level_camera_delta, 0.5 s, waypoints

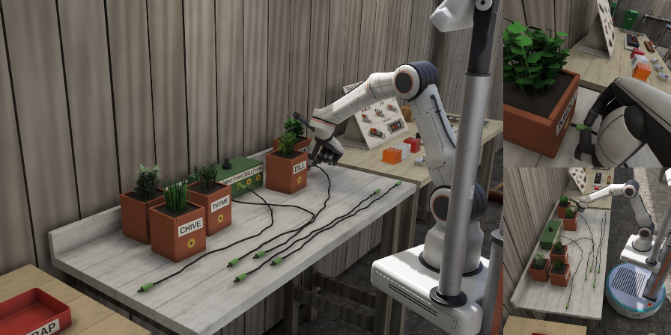R 236 688 2008, -31 91 26, 64 1 77, 0, tips 26 50 155, 26 78 157, 10 64 89, -14 61 80, -31 60 72. Base. Camera 1573, 0 33 95, 100 0 0

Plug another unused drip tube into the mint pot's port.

R494500506499497499500t500506497i501495498m500500501r500501499l501500500 B500500500
